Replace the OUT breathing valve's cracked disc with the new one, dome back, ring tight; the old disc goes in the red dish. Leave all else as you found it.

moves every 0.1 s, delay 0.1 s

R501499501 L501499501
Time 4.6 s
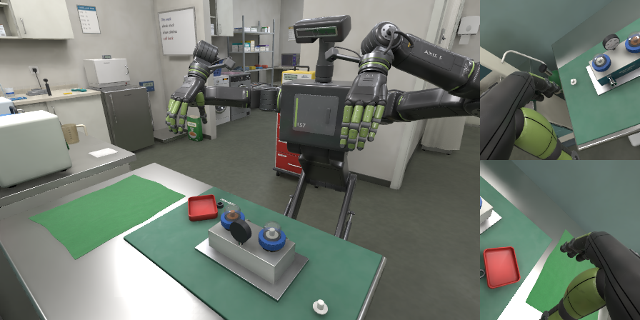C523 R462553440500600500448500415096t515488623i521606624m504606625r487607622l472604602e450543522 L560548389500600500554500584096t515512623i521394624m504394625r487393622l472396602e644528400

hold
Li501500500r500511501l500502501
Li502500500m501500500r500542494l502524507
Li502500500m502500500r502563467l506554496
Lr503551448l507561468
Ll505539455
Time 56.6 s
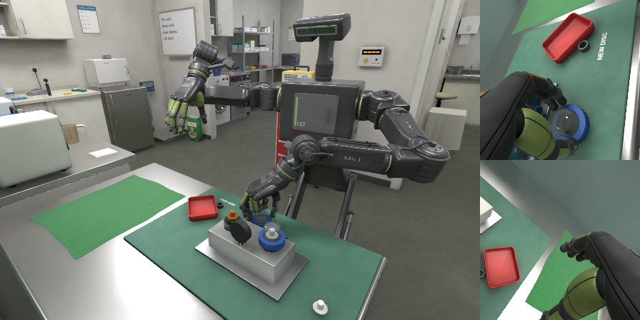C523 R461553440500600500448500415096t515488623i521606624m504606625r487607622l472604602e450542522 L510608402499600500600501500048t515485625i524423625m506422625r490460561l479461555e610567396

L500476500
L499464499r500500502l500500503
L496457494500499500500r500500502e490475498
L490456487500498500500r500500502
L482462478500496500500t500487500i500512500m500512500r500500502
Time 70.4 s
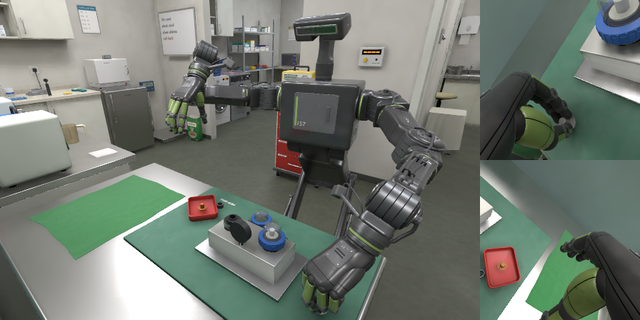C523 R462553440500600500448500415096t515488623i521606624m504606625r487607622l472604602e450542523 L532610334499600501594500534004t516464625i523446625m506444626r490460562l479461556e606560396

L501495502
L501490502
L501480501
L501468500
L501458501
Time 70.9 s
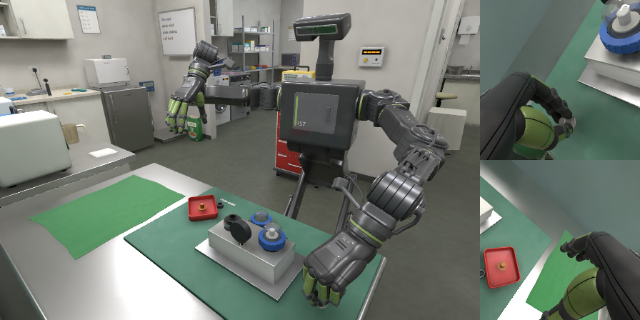C523 R462553440500600500448500415096t515488623i521606624m504606625r487607622l472604602e450542523 L532604334499600500594500534004t516464624i524447625m506444626r490459561l479460555e606558396

L499449503
L493449511
L483457522500501500500
L474468531500503499500
L468478537500505499500
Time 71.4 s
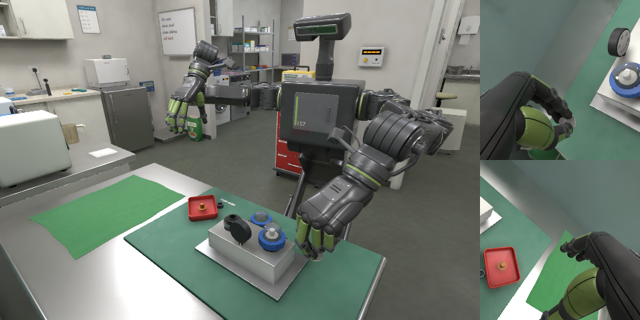C523 R462553440500600500448500415096t515488623i521606624m504606625r487607622l472604602e450542523 L527580340499600500594500533004t516464624i524447625m506444626r490459561l479460555e606548395

L465488541500506500500
L464493542500506501500e485496504
L465497542500506501500
L465498542500506500500
L464498542500506500500
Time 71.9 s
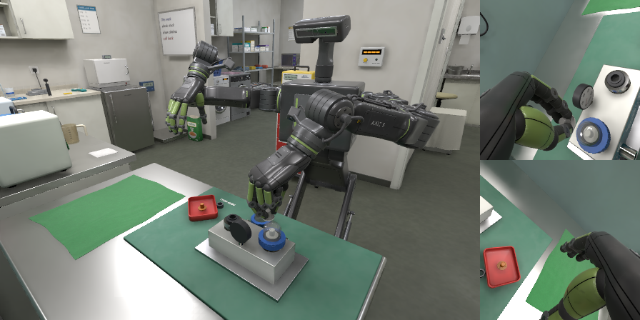C523 R461553440500600500447500415096t515488623i521606624m504606625r487607622l472604602e450543522 L508576362500600500597500523004t516464624i524447625m506444626r490459561l479460555e599545397

L465500541500505500500
L470507536500504501500t498495499i500501500m500505498
L479519526500503501500
L489526515e492510502
L497524506e498511500
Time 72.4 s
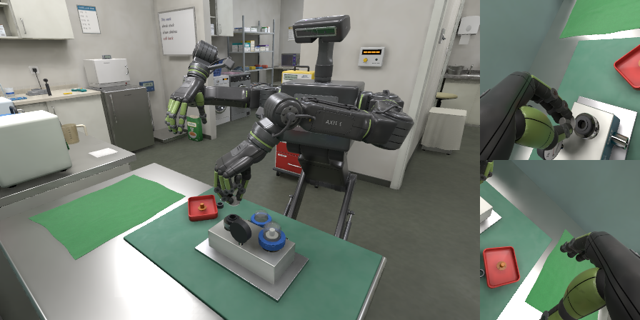C523 R461553440500600500447500415096t515488623i521606624m504606625r487607622l472604602e450543522 L491581380500600500599500515004t515465625i524447625m507444626r490459561l479460555e588547401

L501514501500500500500e498509500
L502506500e498505501
Le500501501
hold
hold
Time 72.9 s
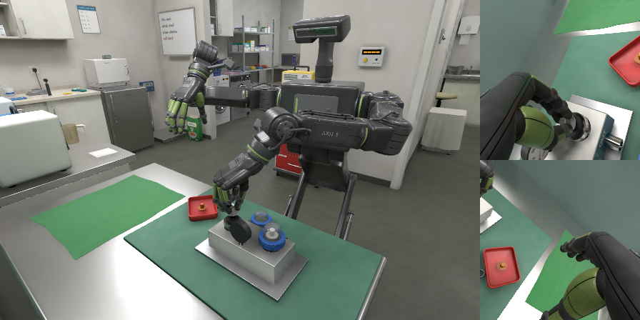C523 R461553440500600500447500415096t515488623i521606624m504606625r487607622l472604602e450543522 L491587380500600500599500515004t515465625i524447625m507444626r490459561l479460555e587550401

hold
hold
L502499499
hold
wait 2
L501501501
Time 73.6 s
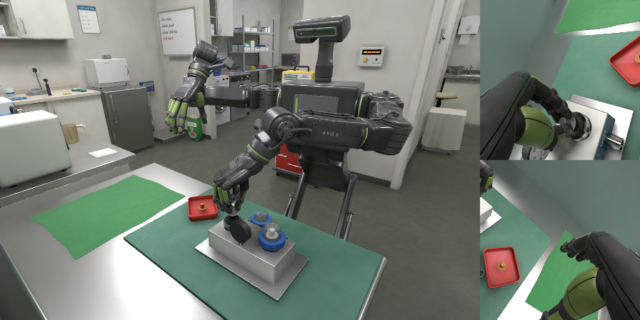C523 R461553440500600500448500415096t515488623i521606624m504606625r487607622l472604602e450543522 L491587380500600500599500515004t515465625i524447625m507444626r490459561l479460555e587550401

L500503500
L501504500
L501504500
L501504500
L501503501t500496499i499500500m499504498
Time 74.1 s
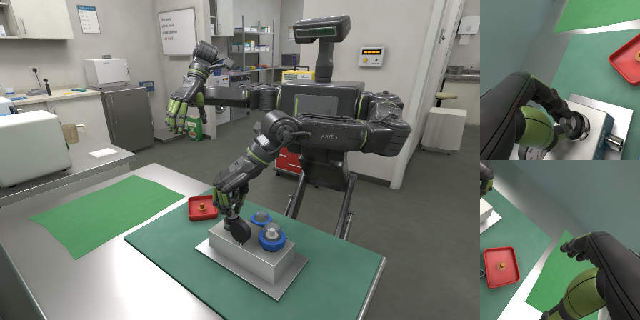C523 R461553440500600500448500415096t515488623i521606624m504606625r487607622l472604602e450543522 L491589380500600500599500515004t515465625i524447625m507444626r490459561l479460555e587551401

L502501501t500499500i499500500m500501500
Lt500501500i500499500m500499500
Lt500503500i501497500m500496500
Lt500505500i501495500m500494500
Lt500508499i500490500m500490499r500500502l500500502
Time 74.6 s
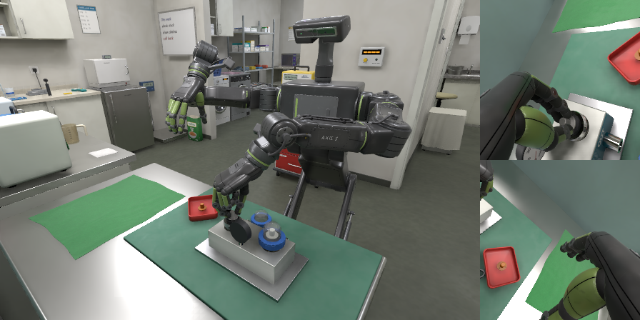C523 R461553440500600500448500415096t515488623i521606624m504606625r487607622l472604602e450543522 L491590380500600500599500515009t515467625i524445625m507442626r490459561l479460555e587552401

Lt500504499m500493499r500501503l500501503
Lm500497499
Lt500499500r500500502l500501502
Lr500500502
Lr500500502l501500501
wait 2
L501490500t500505500i500495500m500496500
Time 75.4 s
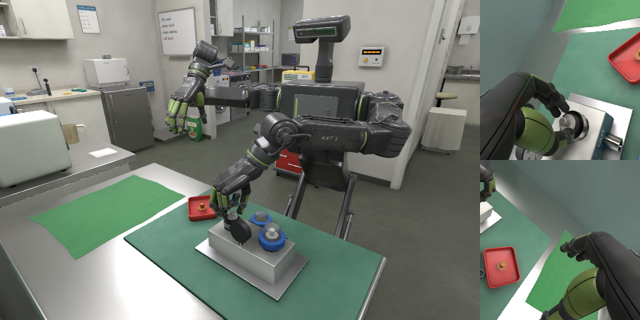C523 R461553440500600500448500415096t515488623i521606624m504606625r487607622l472604602e450543522 L491590380500600500599500515021t515471624i524436625m507435625r490460566l479461559e587552401

L501482501
L501477501
L502479501i500498500
L502487501
hold
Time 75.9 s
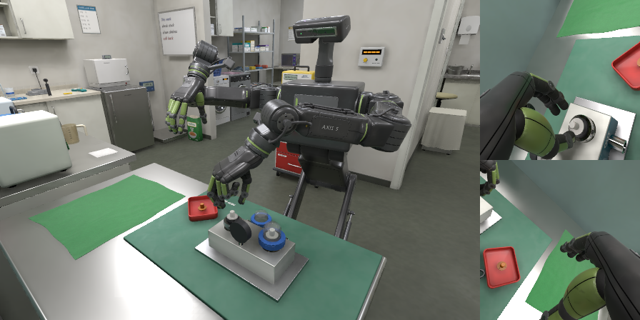C523 R461553440500600500448500415096t515488623i521606624m504606625r487607622l472604602e450543522 L491582380500600500599500515030t515476624i524431625m507431625r490460566l479461559e587548402

hold
L507498506500502500500
L514497514500503500500t500506500i500495500m500494500e517499493
L523497524500504501500t500510500i500490500m500490500
L531499532500506500500
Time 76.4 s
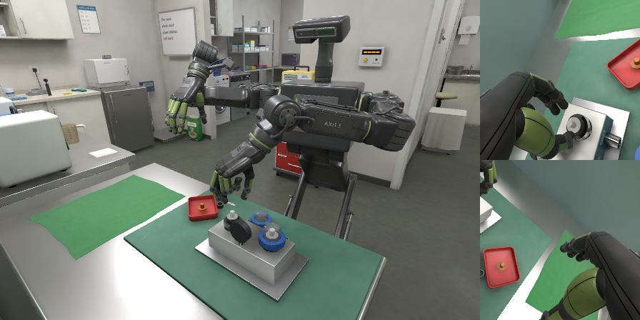C523 R461553440500600500447500415096t515488623i521606624m504606625r487607622l472604602e450543522 L493581383500600500599500513033t515477624i524429625m507429625r490460566l479461559e590547400

L534506536500508500500
L533515535500508500500
L525528527500505500500
L516537518e518517497
L508533509
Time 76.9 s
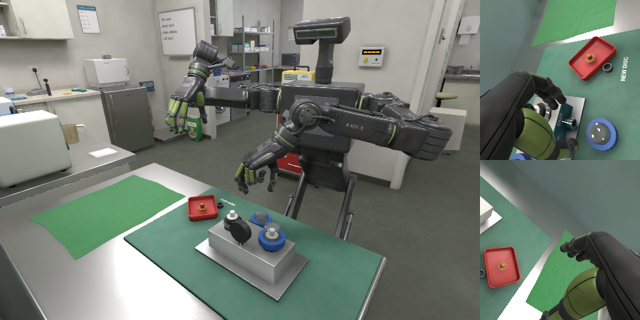C523 R462553440500600500448500415096t515488623i521606624m504606625r487607622l472604602e450544522 L509587399499600499600501501050t515486624i524420625m507421625r490460566l479461559e608553395

L503522503501501500500
L502512501
hold
hold
hold
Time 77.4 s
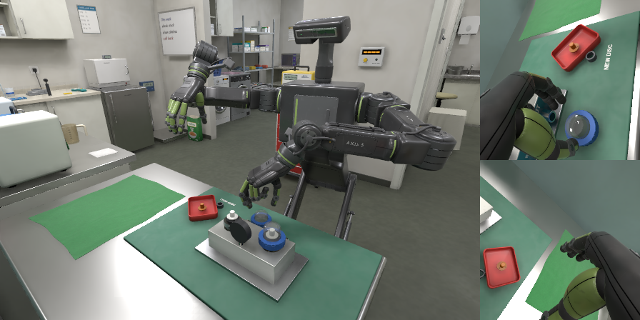C523 R461553440500600500448500415096t515488623i521606624m504606625r487607622l472604602e450543522 L510598402500600500600500500050t515486624i524420625m507421625r490460566l479461559e610558395

L501505500
L500511501500499499500
L501514501
L501514501
L501513500
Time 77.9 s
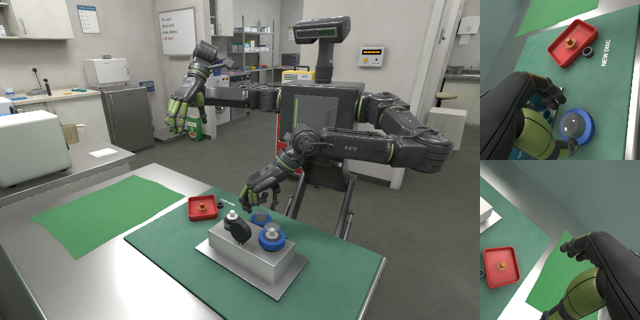C523 R461553440500600500447500415096t515488623i521606624m504606625r487607622l472604602e450543522 L510603402501600500600499501050t515486624i524420625m507421625r490460566l479461559e610560395

L501511500
L502506500
hold
L501499501
Lt500492500i500506500m500506500
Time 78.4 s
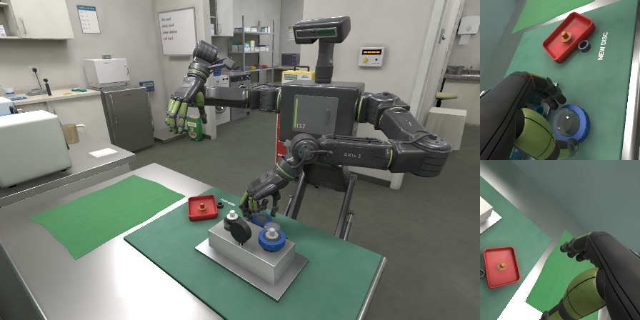C523 R461553440500600500448500415096t515488623i521606624m504606625r487607622l472604602e450543522 L510607402501600500600499501050t515486624i524420625m507421625r490460566l479461559e610562395

Lt500486500i500512500m500512500
Lt500487500i500512500m500512500
Lt500499500i500501500m500501500
Lt500495498i500499499m499502498r500500499
Lt501488496i499502499m499505497r500500497l500500497
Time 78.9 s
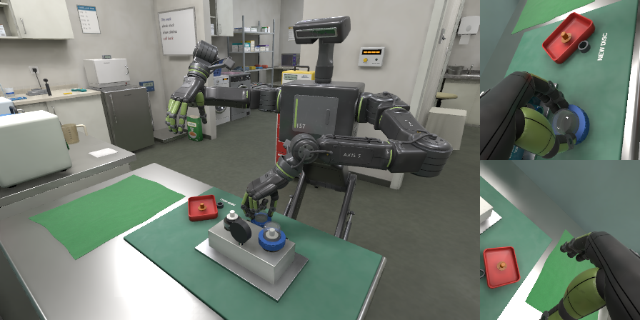C523 R461553440500600500448500415096t515488623i521606624m504606625r487607622l472604602e450543522 L510607402501600500600499501035t515478625i524429625m507428626r490460566l479461559e610562395

Lt501485496i499506499m499507497
Lr500500497
Li500507499m500509498r500500497l501499498
Lt500487497l501499498
Lr500500497l500499498
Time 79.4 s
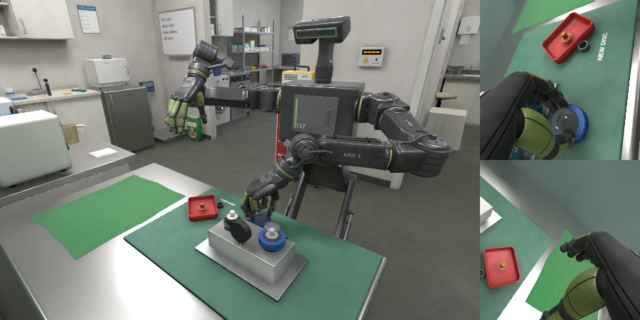C523 R461553440500600500448500415096t515488623i521606624m504606625r487607622l472604602e450543522 L510607402501600500600499501031t516475624i524430625m506428625r490460561l479460555e610562395

L501497500t499491498i499503499m500506498r500500497l500500498
L501493500l500500498
L501486500r500499498l500499498
L502476501
L501465501
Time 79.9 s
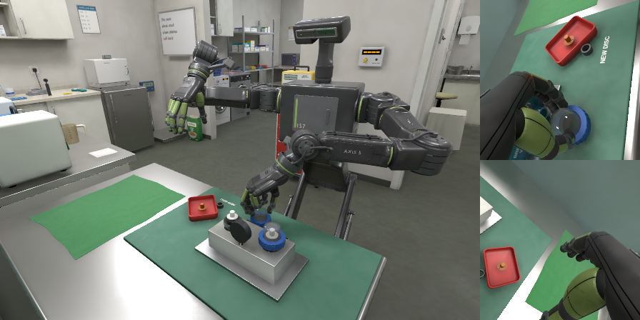C523 R461553440500600500448500415096t515488623i521606624m504606625r487607622l472604602e450543522 L510602402500600500600500501032t515476624i523430625m506428625r491459558l479459552e610560395

L501455500t500491499r499499499l500499499
L500449499500499500500e495472499
L495450493500496500500
L490457488500492500500r500499499
L487471485500482500500
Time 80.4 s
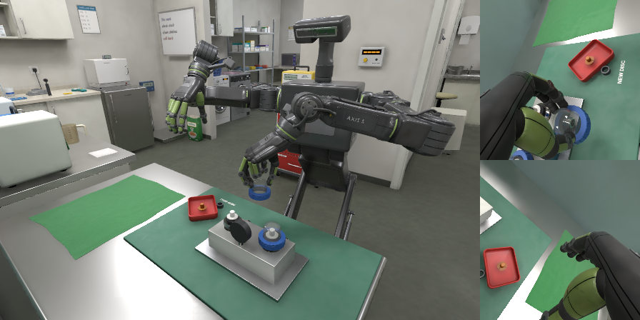C523 R462553440500600500448500415096t515488623i521606624m504606625r487607622l472604602e450543522 L508579400500600500600500505032t515476624i523430625m506428625r490458557l478458551e607549395

L486482483500472501500
L485491481499467501500t500490498
L483495479499467500500t500488497i500504499m500507498e477486509
L481497478499467500500t500487497i500505499e471487512
L480498477499467501500t500486496m500508498e466489515
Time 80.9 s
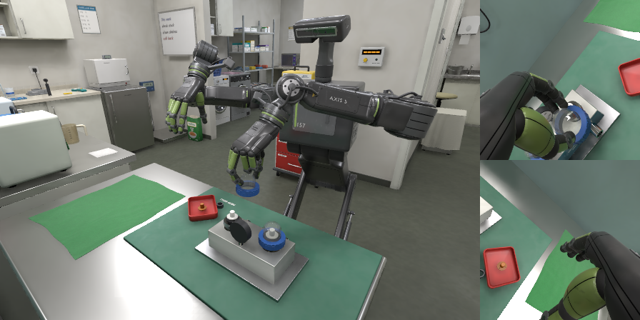C523 R462553440500600500448500415096t515488623i521606624m504606625r487607622l472604602e450543522 L499573389501600500584499555032t515476624i524430625m506428625r490457556l478458551e597540398

L482502479500468501500i499505499e466494517
L486504482500471501500e466495518
L491510488499482500500e478501513
L496514493e489508505
L500511497
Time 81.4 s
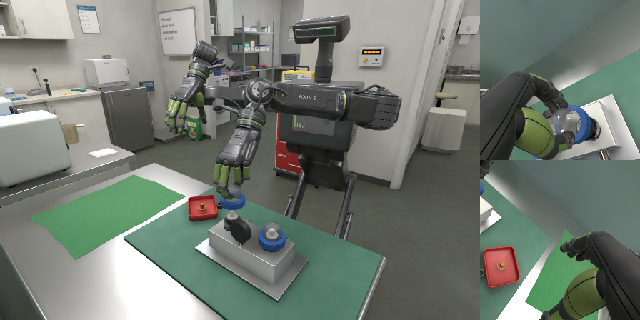C523 R461553440500600500447500415096t515488623i521606624m504606625r487607622l472604602e450543522 L491577380500600500550500587031t514475624i523430625m506428625r490457556l478458551e581538406

hold
hold
hold
hold
hold
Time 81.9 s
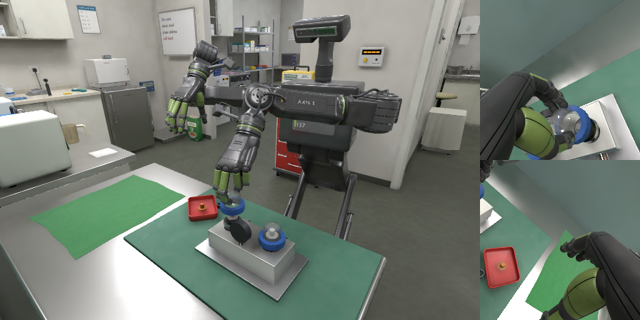C523 R461553440500600500448500415096t515488623i521606624m504606625r487607622l472604602e450543522 L491578380500600500550500586031t514475624i523430625m506428625r490457556l478458551e581539406

L501504501
L501509502500500501500
L502513502
L502515501
L501513500
L501510500
